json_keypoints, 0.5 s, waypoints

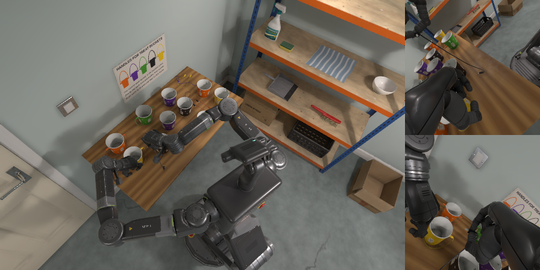R 471 201 1093, 29 11 -95, 89 33 31, 0, tips 18 36 106, 19 54 108, 6 45 63, -11 43 56, -22 42 51. L 442 326 962, -5 0 -100, -4 100 0, 11, tips 18 -28 106, 17 -66 108, 6 -44 74, -10 -41 66, -21 -40 59. Base. Camera -107 375 2143, 38 -36 -85, -60 -80 7
{"right": {"points": [436.1, 188.0, 1207.5, 461.9, 197.3, 1090.3, 479.7, 204.0, 1096.5], "thumb": [17.9, 35.6, 106.3], "index": [19.2, 53.8, 108.5], "middle": [6.3, 44.7, 63.0], "ring": [-10.5, 43.3, 55.7], "little": [-22.3, 42.0, 50.6]}, "left": {"points": [448.0, 326.4, 1082.2, 441.9, 341.6, 962.3, 443.1, 310.3, 962.4], "thumb": [17.5, -28.5, 106.3], "index": [17.4, -65.8, 108.3], "middle": [6.3, -43.7, 73.8], "ring": [-10.3, -40.7, 66.2], "little": [-21.3, -39.5, 59.0]}, "base": [0.0, 0.0, 0.000]}

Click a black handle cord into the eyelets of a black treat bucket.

{"right": {"points": [567.7, 177.9, 1152.3, 581.2, 188.1, 1033.1, 596.0, 200.8, 1037.5], "thumb": [18.2, 48.6, 99.3], "index": [21.9, 39.0, 97.5], "middle": [6.3, 44.5, 63.1], "ring": [-10.7, 43.5, 55.6], "little": [-22.0, 42.0, 50.5]}, "left": {"points": [448.5, 312.7, 1080.7, 442.3, 327.5, 960.8, 443.4, 296.9, 960.9], "thumb": [17.3, -28.6, 106.2], "index": [17.4, -65.9, 108.3], "middle": [6.3, -43.4, 73.2], "ring": [-10.4, -40.7, 65.8], "little": [-21.7, -39.6, 58.1]}, "base": [-0.1, 0.0, 0.000]}
